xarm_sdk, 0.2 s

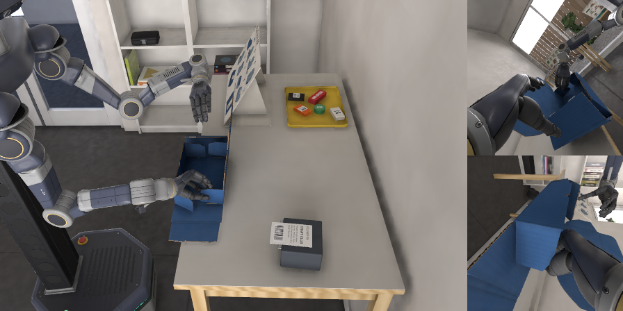R 555 -171 841, 79 -10 -61, 14 99 2, 0, tips 14 40 123, 20 51 125, 3 52 124, -13 51 122, -28 49 109. L 563 89 958, 14 -61 -78, 19 79 -58, 96, tips 15 12 123, 21 -105 124, 4 -107 126, -13 -107 121, -28 -104 102. Base. Camera 600 -1073 1768, 4 76 -65, 99 -10 -5
right.set_servo_cartesian([555.1, -170.8, 841.4, 177.7, 52.4, 170.0])
right.set_gripper_position(0)
right.move_thumb(13.9, 39.5, 123.5)
right.move_index(19.9, 51.1, 125.5)
right.move_middle(3.2, 51.6, 124.4)
right.move_ring(-13.0, 51.3, 121.9)
right.move_little(-27.6, 48.8, 109.2)
left.set_servo_cartesian([562.6, 89.1, 957.9, -143.4, 12.9, 176.0])
left.set_gripper_position(850)
left.move_thumb(14.8, 12.3, 122.8)
left.move_index(20.8, -105.5, 124.3)
left.move_middle(3.9, -106.5, 125.6)
left.move_ring(-12.8, -107.0, 121.3)
left.move_little(-28.0, -104.5, 102.2)
base.move(0.0, 0.0, 0.0)

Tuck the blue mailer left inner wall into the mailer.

right.set_servo_cartesian([555.0, -170.9, 835.1, 177.0, 52.3, 169.3])
right.set_gripper_position(5)
right.move_thumb(19.7, 72.4, 105.7)
right.move_index(19.4, 30.4, 115.5)
right.move_middle(4.2, 44.6, 121.1)
right.move_ring(-12.0, 46.1, 119.8)
right.move_little(-27.6, 48.4, 109.2)
left.set_servo_cartesian([567.3, 93.9, 943.7, -141.6, 14.6, 171.4])
left.move_thumb(14.7, 12.4, 122.9)
left.move_index(20.6, -105.7, 124.1)
left.move_middle(3.9, -105.9, 125.5)
left.move_ring(-12.7, -106.6, 121.3)
left.move_little(-28.0, -104.6, 102.3)
